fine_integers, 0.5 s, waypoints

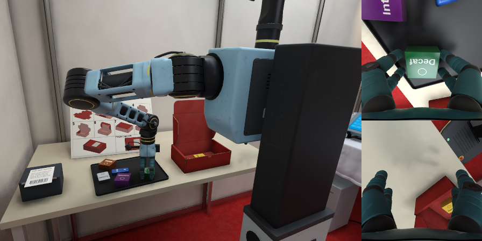R 365 -250 906, 0 0 -100, -71 71 0, 112, tips 18 -66 131, 19 66 131, -19 66 131, -19 -66 131. L 365 247 808, 0 0 -100, 94 -34 0, 60, tips 19 36 131, 19 -39 131, -19 -40 131, -19 40 131. Base. Camera -403 460 1273, 87 -40 -28, -41 -91 4
36482,-25038,90593,-12013,29014,-8,11170,1841,-6649,13140,1857,6620,13147,-1857,6595,13134,-1857,-6623,13147,36491,24664,80774,-25676,-18082,33,5972,1854,3644,13070,1857,-3948,13106,-1857,-3954,13109,-1857,3957,13116,0,0,0

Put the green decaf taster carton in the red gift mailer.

36506,-25044,90573,-12012,29017,1,11165,1842,-6643,13145,1857,6610,13154,-1857,6534,13140,-1857,-6613,13154,36511,24662,80640,-25703,-18097,5,5181,1855,3319,13128,1857,-3550,13110,-1857,-3331,13064,-1857,3047,13119,-10,-2,0
